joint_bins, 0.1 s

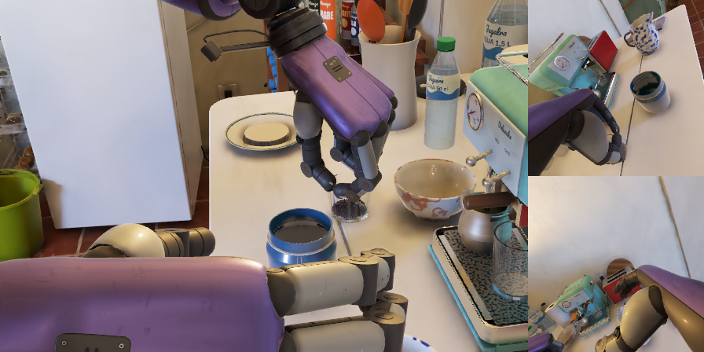R joints 67 52 -64 135 20 -67 138, 753 -126 1116, 45 78 -43, 87 -50 0, 132, tips 26 3 218, 41 161 219, 11 161 219, -17 71 116, -37 69 104. L joints 97 46 -100 85 95 -51 -11, 883 338 891, -3 11 -99, -68 73 10, 0, tips 28 -67 195, 32 -95 197, 11 -79 110, -17 -75 98, -39 -74 89. Torso joints 418. Camera 728 -545 1439, 4 87 -50, 99 -9 -7

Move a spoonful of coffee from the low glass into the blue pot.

128 128 128 128 128 128 128 201 128 128 128 128 128 128 128 128 128 128 128 128 128 128 128 127 131 130 129 131 129 130 1 128 128 128 128 128 128 128 128 128 128 128 128 128 128 128 128
